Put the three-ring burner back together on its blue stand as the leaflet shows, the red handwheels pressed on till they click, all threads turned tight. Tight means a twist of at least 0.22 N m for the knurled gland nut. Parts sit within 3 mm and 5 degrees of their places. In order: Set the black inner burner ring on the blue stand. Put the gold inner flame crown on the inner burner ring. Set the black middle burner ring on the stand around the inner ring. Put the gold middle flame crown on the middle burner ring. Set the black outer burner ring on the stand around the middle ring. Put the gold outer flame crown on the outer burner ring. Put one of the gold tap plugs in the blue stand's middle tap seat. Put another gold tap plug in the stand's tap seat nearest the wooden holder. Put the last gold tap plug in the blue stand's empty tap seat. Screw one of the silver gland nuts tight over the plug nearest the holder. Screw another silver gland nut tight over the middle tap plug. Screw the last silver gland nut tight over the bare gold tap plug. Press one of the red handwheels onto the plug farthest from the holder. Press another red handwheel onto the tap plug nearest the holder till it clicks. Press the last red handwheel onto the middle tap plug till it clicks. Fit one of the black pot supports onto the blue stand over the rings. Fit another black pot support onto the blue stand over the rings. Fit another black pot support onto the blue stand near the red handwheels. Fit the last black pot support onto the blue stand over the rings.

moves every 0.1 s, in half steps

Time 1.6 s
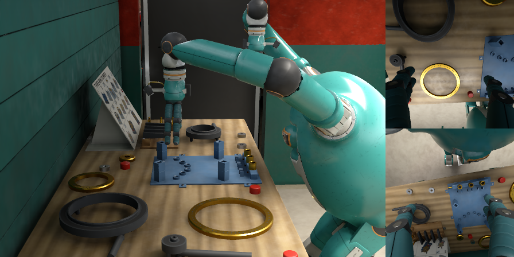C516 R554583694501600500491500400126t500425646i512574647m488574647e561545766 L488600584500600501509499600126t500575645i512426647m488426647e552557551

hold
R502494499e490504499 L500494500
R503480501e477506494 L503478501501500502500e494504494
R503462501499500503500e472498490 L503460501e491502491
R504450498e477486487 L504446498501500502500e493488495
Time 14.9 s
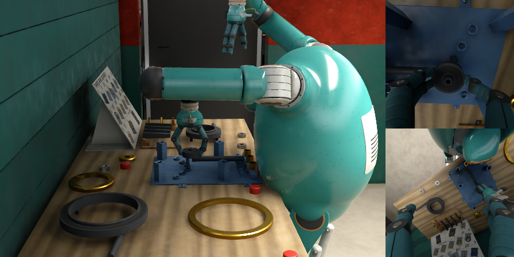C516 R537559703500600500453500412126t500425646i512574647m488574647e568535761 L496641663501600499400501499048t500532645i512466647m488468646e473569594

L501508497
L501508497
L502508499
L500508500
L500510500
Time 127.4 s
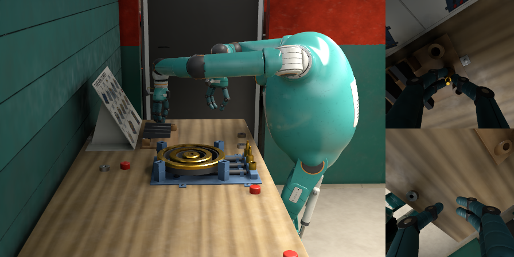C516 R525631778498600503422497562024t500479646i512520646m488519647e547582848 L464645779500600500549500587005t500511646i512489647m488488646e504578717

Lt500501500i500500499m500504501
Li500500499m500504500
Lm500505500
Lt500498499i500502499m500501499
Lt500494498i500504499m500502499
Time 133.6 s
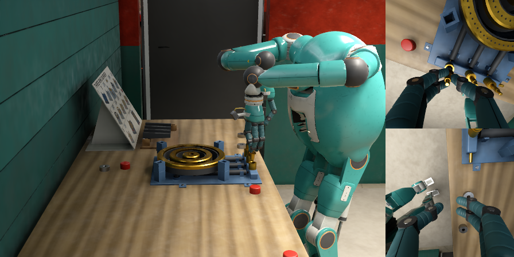C516 R564631720497600501400497497024t500479646i512520646m488519647e535582786 L549632648501600500464501593001t500510645i512491646m488493646e620568632

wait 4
L500500500
L500502500
L501504502497500499500
L499506503496500497500
L497508504496500497500
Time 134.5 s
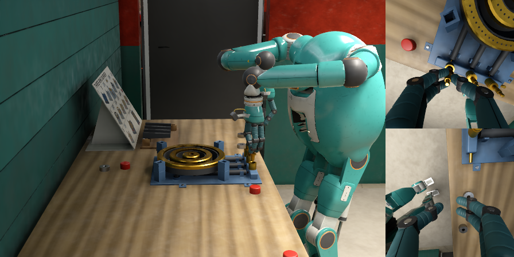C516 R564631719496600501400497497024t500479646i512520646m488519647e535582786 L549633648502600498464503593001t500510645i512491646m488493646e620568632

L499510503t500496498i500504499
L501510502
L500510500
L498510501
L500512500
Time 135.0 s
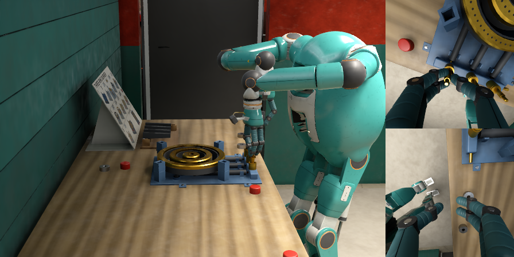C516 R564631719496600501400497497024t500479646i512520646m488519647e535582786 L548636648502600497464503593000t500509645i512490647m488493646e619570633

L500512500
L500510500
L500510500
L500510500i500506498
L500512500
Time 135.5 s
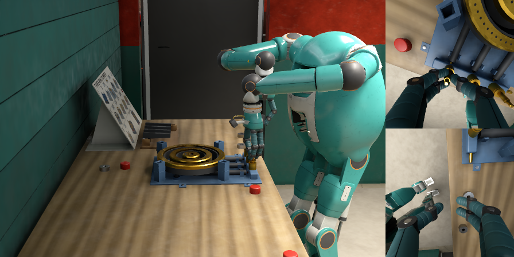C516 R564631719497600501400497497024t500479646i512520646m488519647e535582786 L548639648502600497464503593000t500509645i512490647m488493646e619571633

L500510500
L500510500
L500510500
L500510500
Li500503499
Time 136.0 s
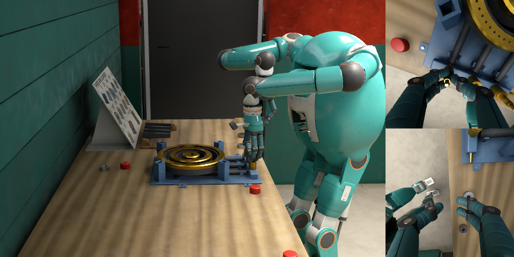C516 R564631720496600501400496497024t500479646i512520646m488519647e535582786 L548641648502600497464503593000t500509645i512492646m488493646e619572633

L500500500
hold
hold
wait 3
Li500502499
Lt500500499i500499500m500498500
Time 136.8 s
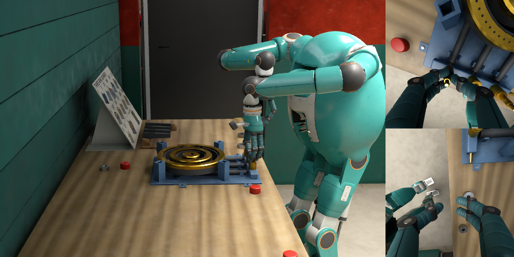C516 R564631720497600501400497497024t500479646i512520646m488519647e535582786 L548641648502600497464503593000t500509645i512491646m488493646e618572633

Lt500507500i500493500m500492500
Lt500511501i500490501m500488501
Lt500511501i500490500m500488501
hold
Lt500503500
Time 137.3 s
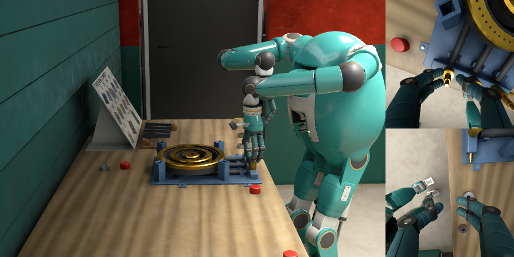C516 R564631719496600501400497497024t500479646i512520646m488519647e535582786 L548641648502600497464503593023t500521645i512481646m488480647e619572633

R499500503 L500498500m500499500
R498498508 L500494500
R493496520 L500482500t500507500i500493500m500493500
R487494539 L500464500t500514500i500486500m500486500
R480492561e477474562 L499452507500492500500
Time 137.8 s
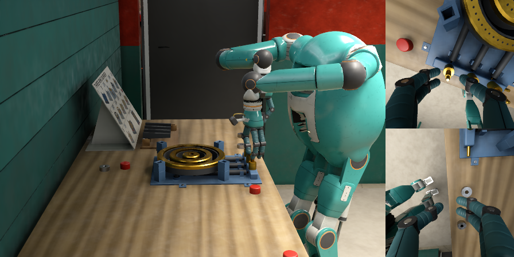C516 R562630725497600501400497497024t500479646i512520646m488519647e534582791 L548636648502600497464503593041t500530646i512472647m488472647e619570633

R475490580499500498500e473466585 L498450522500482500500
R470486591e478476598 L499460544498466501500
R470488596501500497500 L499482573500444500500
R469486594 L498500594501426502500
R469488594 L498514606501416502500
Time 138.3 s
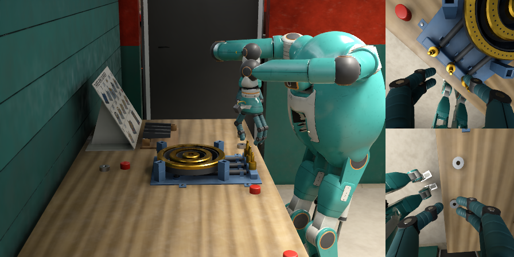C516 R555627750498600500400498497024t500479646i512520646m488519647e529576816 L548630665502600498425503566052t500535645i512466646m488466647e615567635

R469486594 L498518610499412503500
R469486594501500497500 L497518613501410502500
R469486594 L497518613501408502500
R469488594 L499518612501408502500e447510540
R472488588 L499518612501408502500e445510546
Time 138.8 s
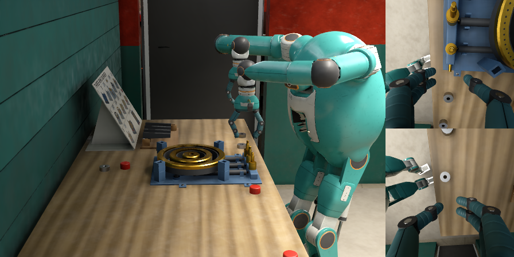C516 R547623775499600500400499497024t500479646i512520646m488519647e534572846 L548635695501600499401501490052t500535645i512466646m488466647e602571644

R476490574 L499520612503408501500e443514551
R482492555501500497500 L500522609503412501500e445520555
R489496531 L500524600501420502500
R493498513500500500500 L499524582501432502500
R497500504 L498528556503452501500
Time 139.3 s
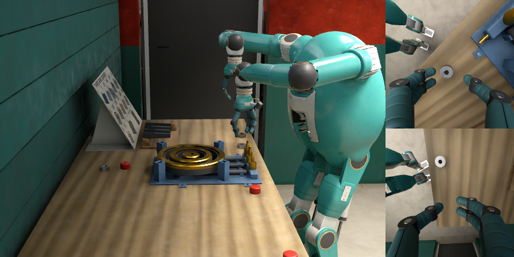C516 R543622785500600500400500497024t500479646i512520646m488519647e542568860 L547641721500600500431500428052t500535645i512466646m488466647e588576658

L500524530502472499500
L501516511500488500500
L500508504
L500504500
hold
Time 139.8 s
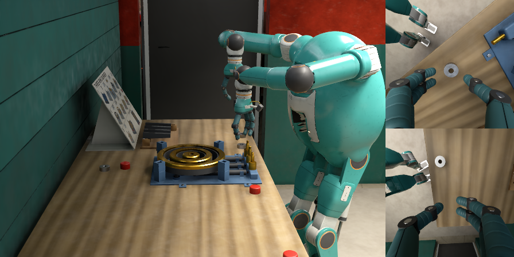C516 R543622785500600500400500497024t500479646i512520646m488519647e542568860 L547644724500600500438500422052t500535645i512466646m488466647e586579661

hold
L500500500
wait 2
L500502500
L499506498
L496514497
L496522497t500496500i500504500m500505500
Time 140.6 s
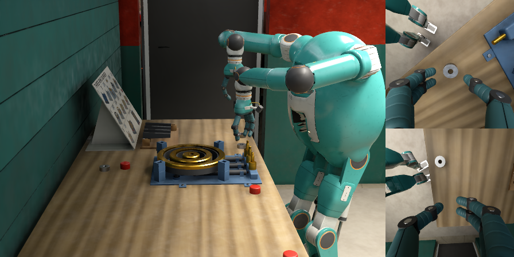C516 R543622785500600500400500497024t500479646i512520646m488519647e542568860 L547645723500600500437500422052t500535645i512466646m488466647e586579661

L496528497t500488500i500512500m500513500
L499532498t500488500
L500530500t500488500i500512500m500512500
L500526500t500496499i500503499m500504499
L500518500t500492498i500506499m500507498
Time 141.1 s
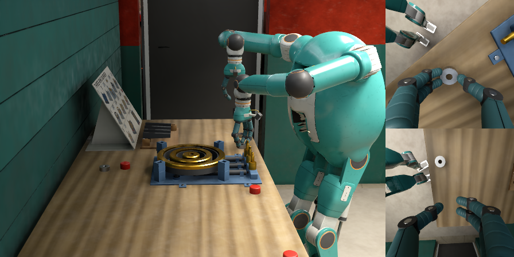C516 R543622785500600500400500497024t500479646i512520646m488519647e542568860 L547653723500600500437500422028t500523646i512478647m488478647e587583661

R500500500 L502516499t500495498i500503499m500505498
Lt500494498i500504499
L502512499t500493498i500505499m500506499
Lt500491498
hold
Lt500490497i500507498m500507498
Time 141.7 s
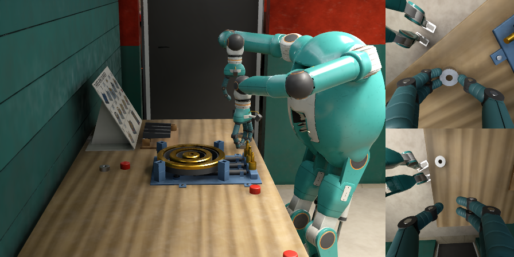C516 R543622785500600500400500497024t500479646i512520646m488519647e542568860 L546654723500600501437500422028t500523645i512478646m488479646e587584662

hold
Lt500488497i500508498m500509498
hold
Lt500487496i500510498m500510498
L503502496t500486495m500510497
L502496495499498498500
L502482483498488501500t500484495i500512497m500511497
L503464467498478501500t500484494i500513496m500512496
L502450444500462500500
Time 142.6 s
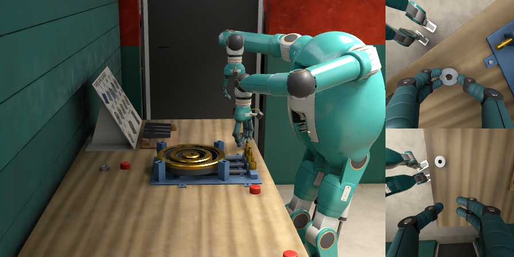C516 R543621785500600500400500497024t500479646i512520646m488519647e542568860 L547650719500600500444499417027t500522645i512477647m488479647e588582659

L500444425502448499500
L502444410502440499500t500482493i500516495m500514495
L502444406500436500500t500481493
L502446403500434500500t500480492i500517494m500515495
L503446405500434500500
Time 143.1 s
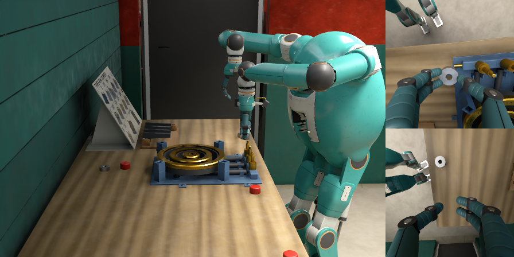C516 R543621785500600500400500497024t500479646i512520646m488519647e542568860 L547635697499600500495500400026t500522645i512477647m488480646e601573644

L503456412500440500500t500479491i500518493m500516494e547466465
L501468427500450500500t500478491i500519493
L502486449502464499500
L502504470499480498500
L500510487499492498500
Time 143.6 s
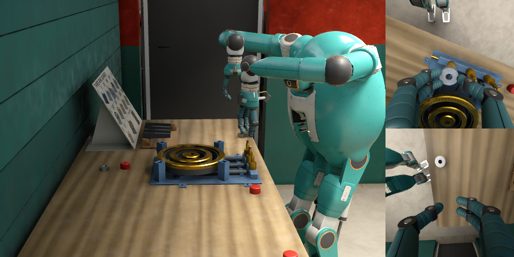C516 R543622785500600500400500497024t500479646i512520646m488519647e542568860 L548629680499600501535501406026t500522645i512477646m488480646e610568638

L498508496500498500500
hold
hold
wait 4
L500502500
L500506500
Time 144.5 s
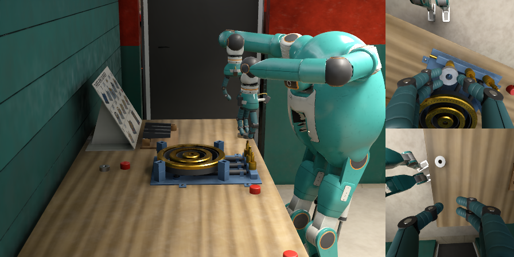C516 R543621785500600500400500497024t500479646i512520646m488519647e542568860 L548630679499600501536501407026t500522645i512477646m488480646e610569638

L499508498
L499510498
L499512498502500499500t500483494i500515495m500511497
L499512498t500485494i500514495m500510497
L500512500
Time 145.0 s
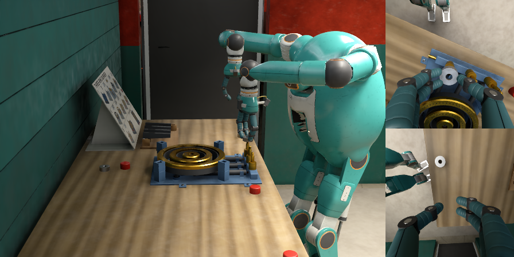C516 R543622785500600500400500497024t500479646i512520646m488519647e542568860 L548632679500600501536501407026t500522645i512477646m488480646e610570638

L500512500
L500510500
L500510500
L500512500
L500512500
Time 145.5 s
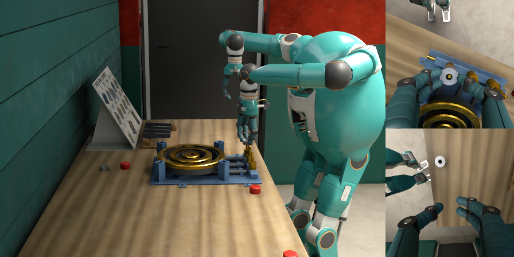C516 R543621785500600500400500497024t500479646i512520646m488519647e542568860 L547636679499600501536502407026t500522645i512477646m488480646e610572638

L500512500
L502512499
L502512499
L500510500
L499510503
